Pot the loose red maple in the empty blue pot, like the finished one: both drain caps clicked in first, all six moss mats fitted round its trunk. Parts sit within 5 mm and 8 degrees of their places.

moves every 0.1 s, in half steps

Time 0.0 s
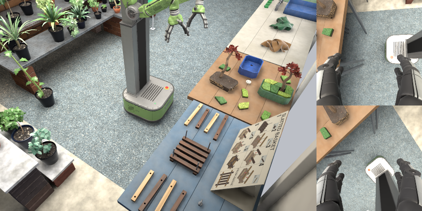C547 R536700590517598491408513463126t518426647i518574647m482574647r482426647e465676625 L581719661497590456414520547126t518574647i518426647m482426647r482574647e513689708

hold
R515500494 L509502497503492499500
R537500485 L527504490508482501500
R569498471500498500500 L556510479515466501500
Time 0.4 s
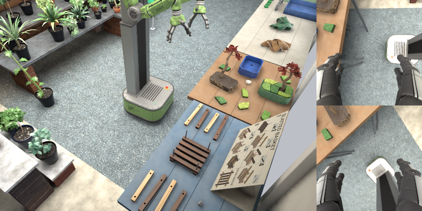C547 R541700588517598491408513463126t518426647i518574647m482574647r482426647e468676623 L585720660500591459410518540126t518574647i518426647m482426647r482574647e515690708

R596500459500496500500e589494456 L582516471522450503500
R586498466 L572514474520456503500
R544498483 L539504486511476499500
R508500496e513514494 L509500497503492499500t500498500i500502500m500502500r500498500
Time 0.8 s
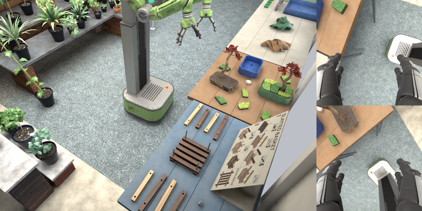C547 R555701582516598492408512462126t518426647i518574647m482574647r482426647e482675616 L597722656507595471403513518126t518574647i518426647m482426647r482574647e526690705

R487498468499510497500e511512491 L532504500508482501500t500493500i500507500m500507500r500493500
R481500424498524499500e521504482 L577514498518464504500t500488500i500512500m500512500r500488500
R461504396500536500500e515498480 L610520512521462507500t500489500i500511500m500511500r500489500
R437510388501544503500e501498485 L617526535521474507500t500492500i500511500m500511500r500489500
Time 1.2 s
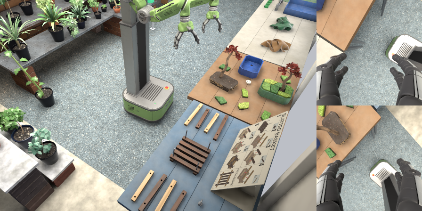C547 R548701566515598489403513479126t518426647i518574647m482574647r482426647e485676614 L613726658508598483400508499106t518561647i518439647m482439647r482561647e539689699

R412512392501546503500e489496494 L611526552517480506500t500494500i500511500m500511500r500489500
R396512402501548503500 L600522559513482504500t500495500i500511500m500511500r500489500
R383512414499548502500 L573514552509486503500t500495500i500511500m500511500r500489500
R376514422499548502500 L544508538508492501500t500493500i500511500m500511500r500489500
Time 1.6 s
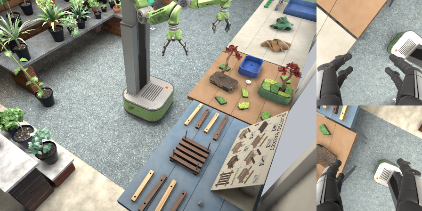C547 R527704546510599487402512513126t518426647i518574647m482574647r482426647e483676612 L632730668505600493401504489085t518554647i518452647m482452647r482548647e556686695

R372524434499546502500 L520504522504496499500t500492500i500511500m500511500r500489500
R373534445501546503500 Lt500491500i500511500m500511500r500488500
R379556464503544505500 Lt500491500i500512500m500512500r500488500
R386580487504542506500 Lt500491500i500512500m500512500r500488500
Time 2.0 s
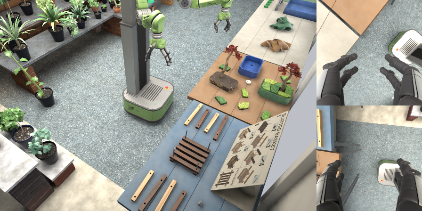C547 R505711536506599486409511540126t518426647i518574647m482574647r482426647e481679613 L634731670505600494401504487064t518544647i518464647m482464647r482535647e558685695

R403600512505536504500 L500500500t500492500i500506500m500506500r500495500
R418610531506532502500 Lt500489500i500506500m500506500r500494500
R428618543506528502500 Lt500488500
R432618547506526502500 Lt500496499i500508498m500508498r500492498
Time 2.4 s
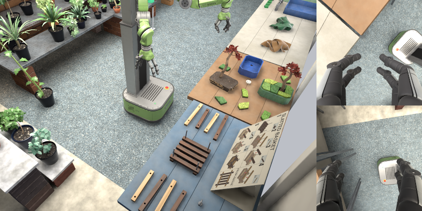C547 R485737542501600491423507563126t518426647i518574647m482574647r482426647e479687622 L634731670505600494401504488040t518529647i518473647m482473647r482527647e558685695

R433618547506526502500 Lt500498500i500502500m500502500r500499500
R433620547506526502500 Lt500497499i500503499m500503499r500497499
R434620545506524500500 Lt500489498i500510497m500510497r500489497
R435618543506524500500 Lt500497500i500498500m500498500r500502500
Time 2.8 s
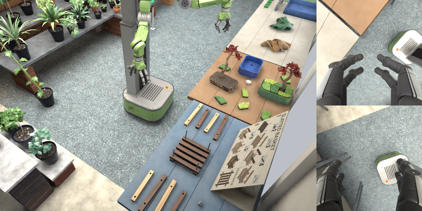C547 R473759550500600495434504575126t518426647i518574647m482574647r482426647e481692630 L634731670505600494401504488031t518525646i518478645m482478645r482522645e558685695

R437612542506524500500
R440606541506522502500 Lr500507502
R453582533504518501500
R470554521502512501500
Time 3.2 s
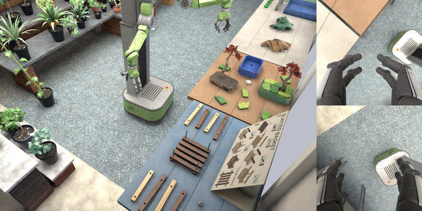C547 R461781559501600500448501585126t518426647i518574647m482574647r482426647e483695629 L634731670505600494401504488035t518526647i518474646m482474646r482526647e558685695

R484524509
R492508504
hold
hold
hold
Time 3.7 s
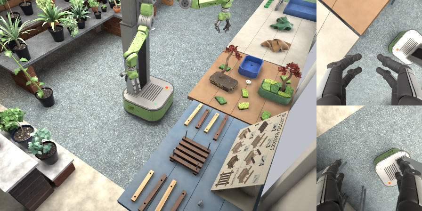C547 R459784560500600500448500586126t518426647i518574647m482574647r482426647e483695628 L634731670505600494401504488035t518526647i518474646m482474646r482526647e558685695

hold
L497498501
R497498501
L497498501
hold
L497498501
hold
B501500498
B507501490
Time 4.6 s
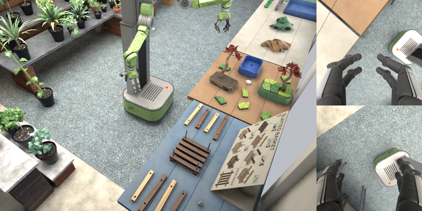C547 R459783560500600500449500586126t518426647i518574647m482574647r482426647e483695628 L634730669505600494401504488035t518526647i518474646m482474646r482526647e558685695

B517503478
B528505464
B537507453
B545508442
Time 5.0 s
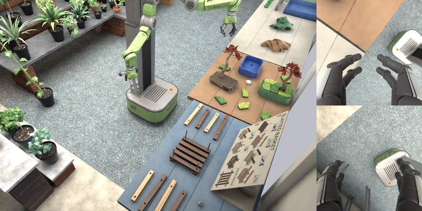C547 R458783559500600499459501591126t518426647i518574647m482574647r482426647e489695625 L644730649505600493400505499035t518526647i518474646m482474646r482526647e570685685

B551508434
B555508428
B557508426
B558508425
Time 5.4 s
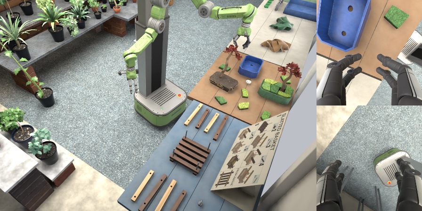C547 R458783558500600500478500598126t518426647i518574647m482574647r482426647e501695617 L659731607503600493402504520035t518526647i518474646m482474646r482526647e592685659

B557507426
B553507431
B547507438
B540507447
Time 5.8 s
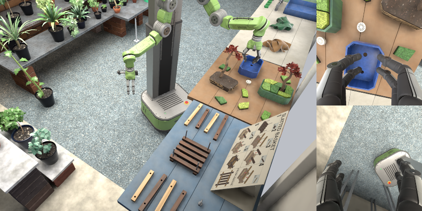C547 R457783557500600500498500600126t518426647i518574647m482574647r482426647e510695606 L663731566501600493408504538035t518526647i518474646m482474646r482526647e608685629

B532506458
B522504471
B512502484
hold
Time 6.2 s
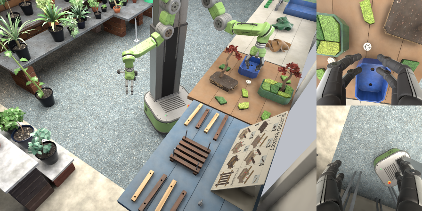C547 R456783557500600500505500600126t518426647i518574647m482574647r482426647e514695601 L662731550501600493411504545035t518526647i518474646m482474646r482526647e613685614

hold
hold
hold
hold
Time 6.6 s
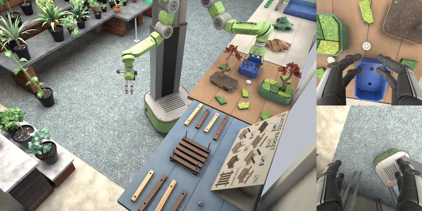C547 R456783558500600499505501600126t518426647i518574647m482574647r482426647e514695601 L662730552501600492411505545035t518526647i518474646m482474646r482526647e614685614

hold
hold
hold
hold
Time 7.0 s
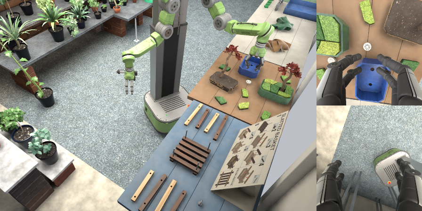C547 R456783557500600500505500600126t518426647i518574647m482574647r482426647e514695601 L662731551501600492411504545035t518526647i518474646m482474646r482526647e614685614

L499514496502500501500
L499532483506502500500
L502550469508502501500
L503556459508504501500
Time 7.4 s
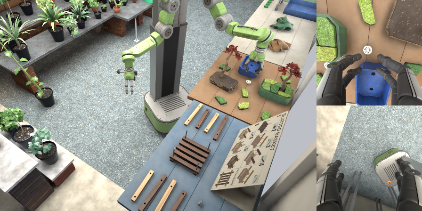C547 R456783557500600500505500600126t518426647i518574647m482574647r482426647e514695601 L662738547500600497411501546035t518526647i518474646m482474646r482526647e615685610

L501546465506504500500
L499528477504502499500
L499512491
hold
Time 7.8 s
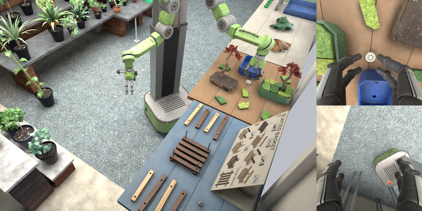C547 R456783557500600500505500600126t518426647i518574647m482574647r482426647e514695601 L663744542500600500412500547035t518526647i518474646m482474646r482526647e618683605

hold
hold
hold
hold
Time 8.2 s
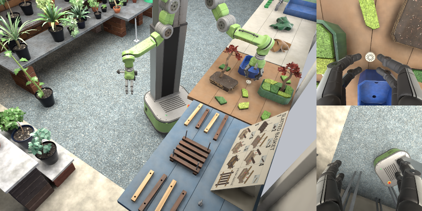C547 R456783557500600500505500600126t518426647i518574647m482574647r482426647e514695601 L663744542500600500412500547035t518526647i518474646m482474646r482526647e617683605

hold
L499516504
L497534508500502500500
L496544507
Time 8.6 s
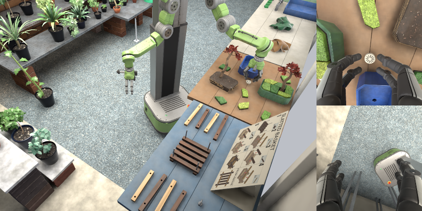C547 R456783557500600500505500600126t518426647i518574647m482574647r482426647e514695601 L662749543500600500412500548035t518526647i518474646m482474646r482526647e617684605

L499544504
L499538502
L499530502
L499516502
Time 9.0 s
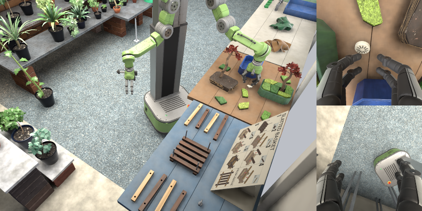C547 R456783557500600500505500600126t518426647i518574647m482574647r482426647e514695601 L662756543500600500412500548035t518526647i518474646m482474646r482526647e617685605

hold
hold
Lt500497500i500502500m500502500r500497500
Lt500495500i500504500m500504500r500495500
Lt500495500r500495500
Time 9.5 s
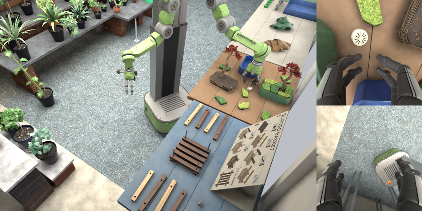C547 R456783557500600500505500600126t518426647i518574647m482574647r482426647e514695601 L662756543500600500412500548031t518523647i518475646m482476646r482524647e617685605

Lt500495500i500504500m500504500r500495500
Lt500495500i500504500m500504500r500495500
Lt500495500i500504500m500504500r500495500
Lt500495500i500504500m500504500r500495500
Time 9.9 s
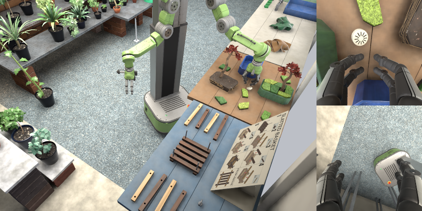C547 R456783557500600500505500600126t518426647i518574647m482574647r482426647e514695601 L662757543500600500412500548020t518516647i518480646m482480646r482518647e617685605

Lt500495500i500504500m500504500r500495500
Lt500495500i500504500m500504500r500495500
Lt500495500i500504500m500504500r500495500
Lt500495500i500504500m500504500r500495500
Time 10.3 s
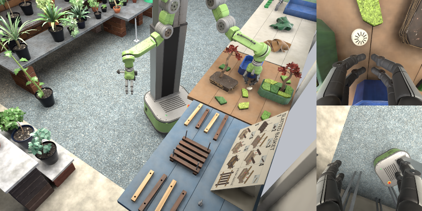C547 R456783557500600500505500600126t518426647i518574647m482574647r482426647e514695601 L662756543500600500412500548009t518510647i518485646m482485646r482512647e617685605

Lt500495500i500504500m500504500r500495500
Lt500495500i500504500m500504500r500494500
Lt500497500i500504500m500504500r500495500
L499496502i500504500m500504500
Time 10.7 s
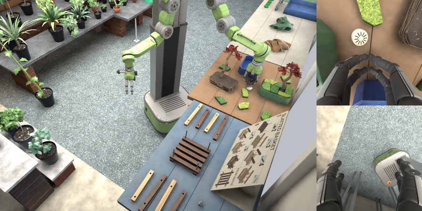C547 R456783557500600500505500600126t518426647i518574647m482574647r482426647e514695601 L662756543500600500412500548000t518504647i518489646m482489646r482506647e617685605

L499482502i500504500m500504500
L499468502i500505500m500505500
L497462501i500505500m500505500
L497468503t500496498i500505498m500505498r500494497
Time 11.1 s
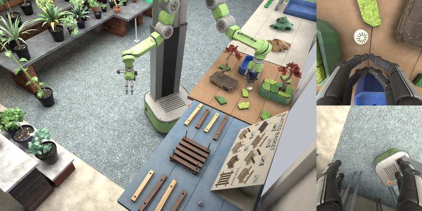C547 R456783557500600500505500600126t518426647i518574647m482574647r482426647e514695601 L662751543500600500412500548000t518505647i518492647m482492647r482506648e617685606

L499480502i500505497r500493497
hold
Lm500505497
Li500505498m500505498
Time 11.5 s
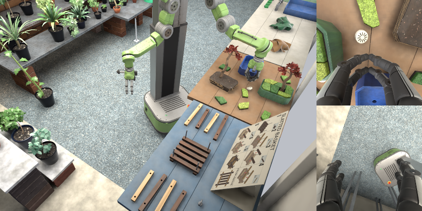C547 R456783557500600500505500600126t518426647i518574647m482574647r482426647e514695601 L662749543500600500412500548000t518505647i518492647m482492647r482505647e617685606

L499498502500498500500
L501490503497490501500t500503500i500498499m500498499r500502499
L506478506492478504500t500517500i500486500m500486500r500516500
L513464511485460506500t500520500i500479500m500479500r500524500
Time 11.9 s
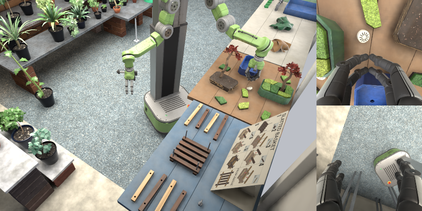C547 R456783557500600500505500600126t518426647i518574647m482574647r482426647e514695601 L663747543499600498409500541005t518510647i518489646m482489646r482508646e617684607

L520452517479446506500t500521500i500481501m500481501r500522500
L528446524480438504500t500512500m500488500
L536444531482436502500i500495500
L549444537487436500500
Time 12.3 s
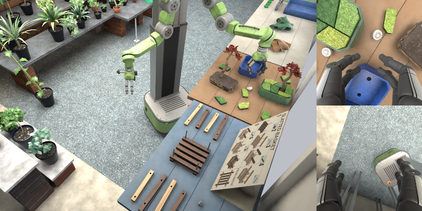C547 R456783557500600500505500600126t518426647i518574647m482574647r482426647e514695601 L669737547500599483400500500043t518530647i518471647m482470647r482530646e616685614

L559444545490436499500e507498523
L569444553492434497500e513496519
L571446558496434499500e519492513
L568450555497438497500
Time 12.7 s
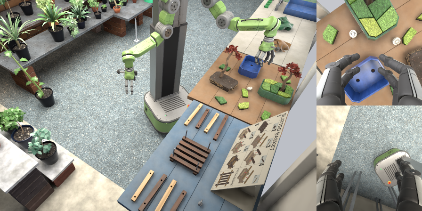C547 R456783557500600500505500600126t518426647i518574647m482574647r482426647e514695601 L682725557510597480411500455044t518531647i518470647m482469647r482530646e619684618

L560454548497446497500
L543466536499460497500
L526478523501474498500
L511490510501488498500
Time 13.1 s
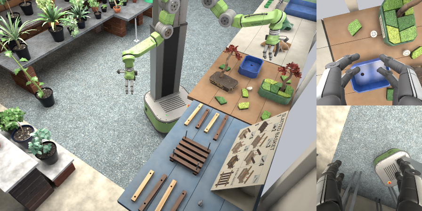C547 R456783557500600500505500600126t518426647i518574647m482574647r482426647e514695601 L693718565517597482429500430045t518531647i518470647m482469647r482530646e622681619

L503496503
hold
hold
hold
B501496500
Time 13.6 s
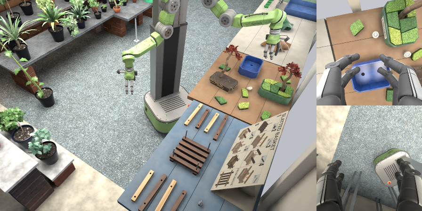C547 R456783557500600500505500600126t518426647i518574647m482574647r482426647e514695601 L693718565518597483430500429045t518531647i518470647m482469647r482530646e622681619

B503489500
B506480500
B509472499
B511464499
